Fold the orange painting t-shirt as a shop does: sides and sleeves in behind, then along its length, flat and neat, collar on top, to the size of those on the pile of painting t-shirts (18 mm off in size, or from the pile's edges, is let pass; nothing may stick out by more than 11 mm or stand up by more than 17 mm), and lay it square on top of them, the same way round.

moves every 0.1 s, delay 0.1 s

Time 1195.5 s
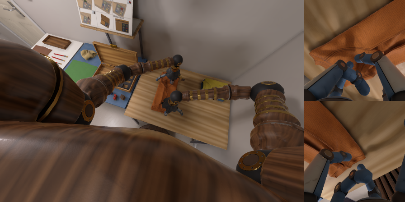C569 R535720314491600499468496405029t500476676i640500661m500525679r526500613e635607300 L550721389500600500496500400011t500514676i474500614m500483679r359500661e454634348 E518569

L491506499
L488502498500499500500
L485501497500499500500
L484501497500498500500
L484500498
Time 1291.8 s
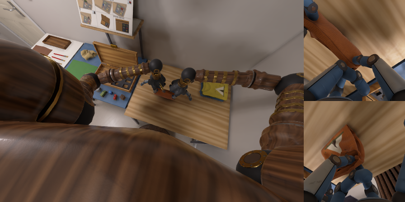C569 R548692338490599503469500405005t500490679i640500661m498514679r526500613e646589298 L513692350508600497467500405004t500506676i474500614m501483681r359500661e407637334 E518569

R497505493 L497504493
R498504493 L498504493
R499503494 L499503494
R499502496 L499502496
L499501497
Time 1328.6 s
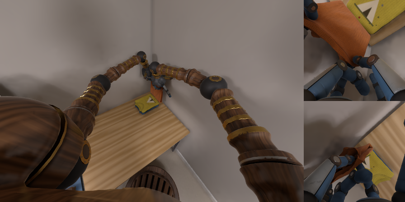C551 R523668432523593528422535448004t500490678i640500661m502513679r526500613e571578332 L503668462533593512422535447001t500507677i474500614m498486680r420500679e426599362 E518550

R502500501501500499500 L502499501
R502500501501499498500 L501501501501500499500
R502500502 L501501502501500498500
R501501502501500499500 L502501501501499498500
R502502501501500499500 L502501501502499499500
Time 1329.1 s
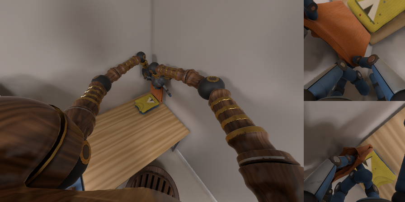C551 R524669434525592529424537447004t500490678i640500661m502513679r526500613e569579332 L503669464536592513423537448001t500507677i474500614m498486680r420500679e427599362 E518550

R502502500501500499500 L501501500
R501502499501500499500 L501502499
R500503499 L501503499
R501504499 L500504498
R501504498 L499505498
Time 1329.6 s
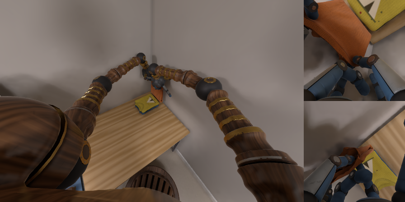C551 R524671436526592530424539448004t500490678i640500661m502513679r526500613e567581332 L504671465536592515424539448001t500507677i474500614m498486680r420500679e428601362 E518550

R500505498500499501500 L499506498500499500500
R500507497 L500506497
R500507497 L500505497500500501500
R499505497500500501500 L499504497499500501500
R499503497499500502500 L498503497499500501500
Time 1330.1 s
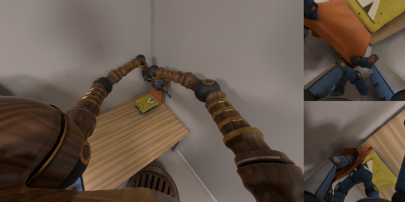C551 R524675436525592530424538447004t500490678i640500661m502513679r526500613e566583332 L503675465536592515424538447001t500507677i474500614m498486680r420500679e428602361 E518550

R498502496499500502500 L496503496499500502500
R496502494499499502500 L495502494499499503500
R494501493498499503500 L494501493498499503500
R493501492497500504500 L492501492498500503500
R492501491497500504500 L492501492498500504500
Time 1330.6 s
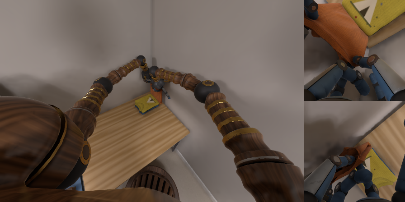C551 R521677434521594528423534445004t500490678i640500661m502513679r526500613e566584331 L501677463532594512423534445001t500507677i474500614m498486680r420500679e429602361 E518550

R492502491498500504500 L492501491497500504500
R493501492498500503500 L492501492497500504500
R494502493498500503500 L493501492498500503500
R493502493498499503500 L493501492498500503500
R494502493498499503500 L493502493498500503500
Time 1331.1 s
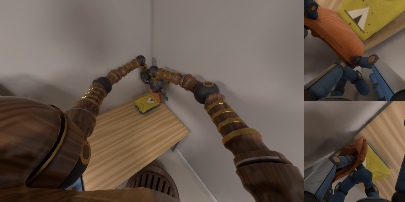C551 R516679431515596524421526444004t500490678i640500661m502513679r526500613e566586331 L496679459526596508421526444001t500507677i474500614m498486680r420500679e427602361 E518550

R494502493498500503500 L494502494498499503500
R495502493498500503500 L494503493498499503500
R495502493499500503500e492502500 L494503493498500503500e506496503
R495503493499500502500 L494503493498500502500
R495502494499499502500 L494501494499500502500
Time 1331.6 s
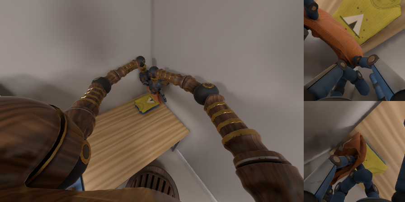C551 R513681428510597520420520443004t500490678i640500661m502513679r526500613e567587331 L492681456521598505421520443001t500507677i474500614m498486680r420500679e426601361 E518550

R495502494498499503500 L495502494499500502500
R495502494 L495502494498500502500
R495503494499500502500 L496503494498500502500
R496503494499500502500 L496503494499500502500
R497502494499500502500 L496502494499499502500
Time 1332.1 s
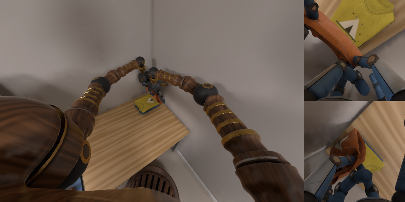C551 R509683425506598518420516442004t500491678i640500661m502513679r526500613e566588331 L489683454518598502420515442001t500507677i474500614m498486680r420500679e426601361 E518550

R497502495 L496501495
R497502495499500501500 L497502495499500502500
R497501495499499502500 L496502495
R498501496 L497501495499500501500
R498501496499500501500 L497501495499500501500
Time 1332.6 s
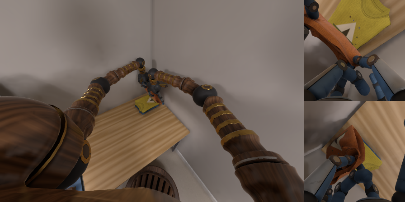C551 R507685424503599516420512441004t500491678i640500661m502514680r526500613e566590330 L486685452515599500420512441001t500507677i474500614m498486680r420500679e425602361 E518550

R497501495 L498501496
L499500497500500501500
hold
hold
hold
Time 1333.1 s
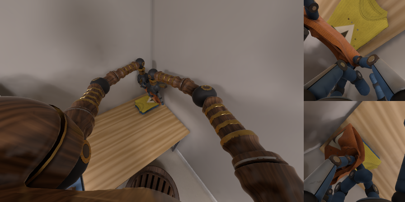C551 R506686423503599515420511441004t500491678i640500661m502514680r526500613e566591330 L485686451513599499420510441001t500507677i474500614m498487680r420500679e425602360 E518550

hold
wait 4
R499500497500500501500 L499500497
R498502495 L497501496
R497503494499500501500 L495502495499500501500
R495503494499500501500 L494503494
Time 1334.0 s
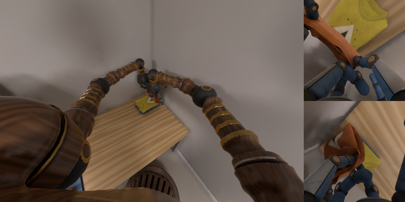C551 R505686422502599515420510441004t500491678i640500661m502514680r526500613e566591330 L484686451513599499420510441001t500507677i474500614m498487680r420500679e424603360 E518550

R494504494499500502500 L495504494499499502500
R495505494 L494505493
R495505493499500501500 L494505493499500501500
R494506492499500501500 L493506493499500501500
R493507492499499502500 L493507492499500502500
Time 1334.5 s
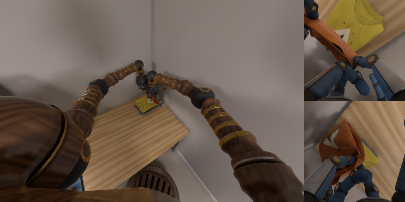C551 R502690420499599512420507441004t500491678i640500661m502514680r526500613e564594330 L481690448511599497420507440001t500507677i474500614m498487680r420500679e422605359 E518550

R492507492 L492508491499500502500
R492508492500500501500 L492508492
R492508492500500501500 L492508493499500501500
R493509492499500502500 L492509493499500501500e503501500
R493509493 L493510492499500501500
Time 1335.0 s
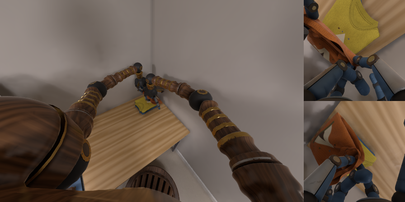C551 R497695416497599511420504440004t500491678i640500661m502514680r526500613e563597329 L476695445509600495420504440001t500508678i474500614m498487680r420500679e419607357 E518550

R493510492 L492509492
R493510492500500501500e486505499 L493509492499500501500
R494509493 L493509493
R495508494500500501500 L495510494500500501500
R495510493499500501500 L495510494500500501500
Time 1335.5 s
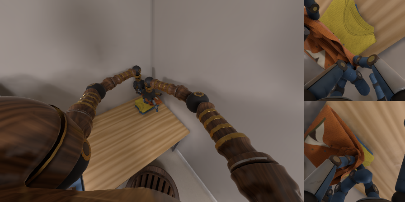C551 R493701413495599510420502440004t500491678i640500661m502514680r526500613e560600328 L472701442507600494420502440001t500508678i474500614m498487680r420500679e417610355 E518550

R496509494 L496508494500500501500
R496508494 L496508495500500501500
R496508495500500501500 L496508495
R497507495 L497507495
R498505495 L497506496500500501500
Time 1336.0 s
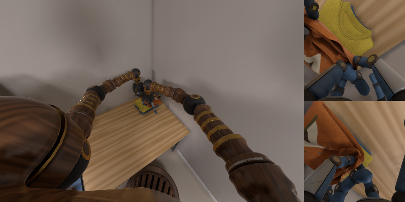C551 R490707411494599509420500440004t500491678i640500661m502514680r526500613e556603326 L469707439506600494420501440001t500508678i474500614m498487680r420500679e416613354 E518550

R498504496 L498505497
R499504496 L498503497
L499501497
hold
hold
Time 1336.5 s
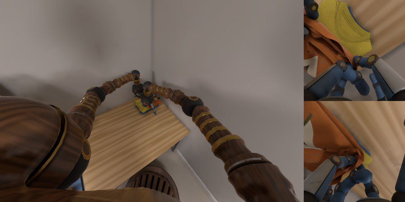C551 R489710410494599509420500440004t500491678i640500661m502514680r526500613e555605326 L468710438505600493420500440002t500508678i474500614m498487680r420500679e416614353 E518550

R501499498
hold
hold
R501498498
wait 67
R500498497 L499499498
R499499497 L498499497
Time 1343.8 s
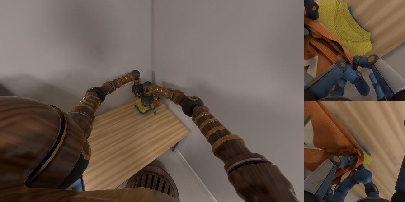C551 R489710410494599509420500440004t500491678i640500661m502514680r526500613e555605326 L468710438505600493420500440002t500508678i474500614m498487680r420500679e416614353 E518550

R499499497 L498499496
R498499496 L497499496
R498499496 L497499496
R497499496 L497499496
R497499497 L496499496
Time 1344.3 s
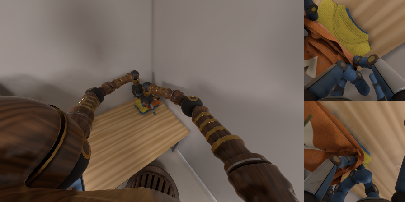C551 R488710410494599509420500440004t500491678i640500661m502514680r526500613e554605326 L466710437505600493420500440002t500508678i474500614m498487680r420500679e414615352 E518550

R497499497 L496499496
R497499496 L496500496
R497498496 L496500496
R498498496 L497499496
R499499496 L497499496
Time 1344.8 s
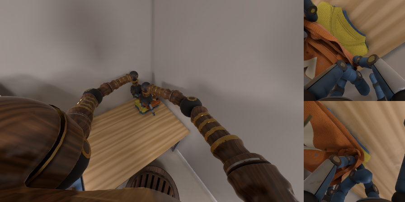C551 R486710409494599509420500440004t500491678i640500661m502514680r526500613e553605325 L464710436505600493420500440002t500508678i474500614m498487680r420500679e412615351 E518550

R499499497 L497499497
R499499497 L498499497
Le505497504
hold
R501498498
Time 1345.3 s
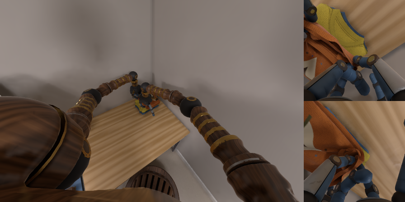C551 R485711408494599509420500440004t500491678i640500661m502514680r526500613e553606325 L463711435505600493420500440002t500508678i474500614m498487680r420500679e410615350 E518550

hold
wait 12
L499499498
L498499498
R500499498 L498499497
L497499497
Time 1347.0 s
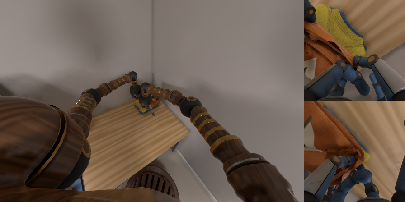C551 R485711408494599509420500440004t500491678i640500661m502514680r526500613e553606325 L462711435505600493420500440002t500508678i474500614m498487680r420500679e410615350 E518550

R500499498 L497499497
L497499496
R500499498 L497500496
R500499498 L496500497
R500499498 L497499498
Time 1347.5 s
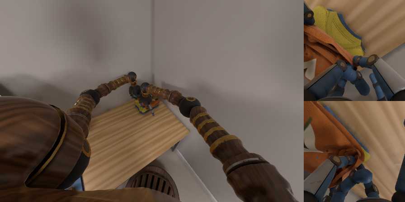C551 R484711408494599509420500440004t500491678i640500661m502514680r526500613e552606325 L460711434505600493420500440002t500508678i474500614m498487680r420500679e408616349 E518550

L498499498
hold
hold
L500498498
hold
Lt500507500
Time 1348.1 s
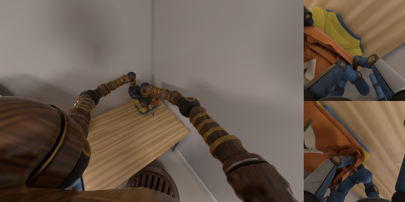C551 R484711408494599509420500440004t500491678i640500661m502514680r526500613e551606325 L459711434505600493420500440002t500508678i474500614m498487680r420500679e407616348 E518550

hold
Lt500507500
Lt500507500
Lt500507499
Lt500507499
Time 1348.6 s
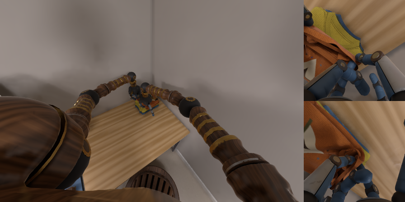C551 R484711408494599509420500440004t500491678i640500661m502514680r526500613e551606325 L459711434505600493420500440004t500518678i474500614m499495675r420500679e407616348 E518550

Lt500508499
Lt500508499
Lt500509499
Lt500511501
Lt500513502
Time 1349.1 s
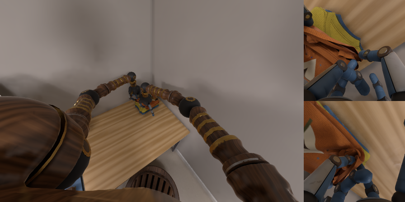C551 R484711408494599509420500440004t500491678i640500661m502514680r526500613e551606325 L459711434505600493420500440014t500530676i474500614m499497674r420500679e407616348 E518550

Lt500514502
Lt500514501
Lt500512501
Rt500500499m498505500
hold
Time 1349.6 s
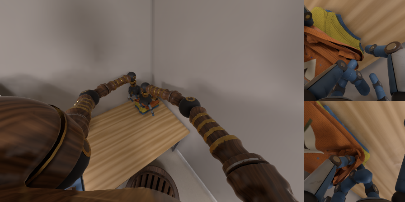C551 R484711408494599509420500440004t500491678i640500661m502514680r526500613e551606325 L459711434505600493420500440035t500551679i474500614m499497674r420500679e407616348 E518550

Rm499505500 Lt500501500
Rm500505500
Rm500505500
Rm500505500
Rm500505500
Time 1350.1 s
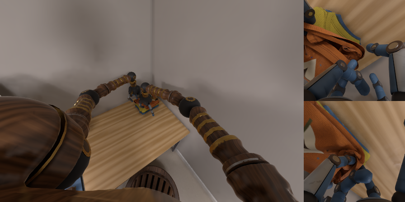C551 R484711408494599509420500440012t500491677i640500661m500522680r526500613e551606325 L459711434505600493420500440038t500555679i474500614m499497674r420500679e407616348 E518550

Rm500505500
Rm500505500
Rm500505500
Rm500505500
Rm500505500
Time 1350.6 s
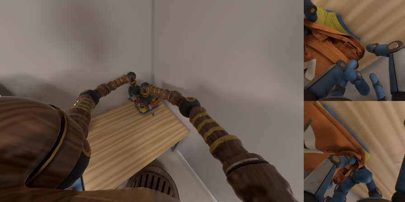C551 R484711408494599509420500440019t500491677i640500661m500529680r526500613e551606325 L459711434505600493420500440038t500555679i474500614m499497674r420500679e407616348 E518550

Rm500505500
Rm500505499 Lm501491505
Rm500505499 Lm501492504
Rm500505499 Lm500492503
Rm500505499 Lm500494502
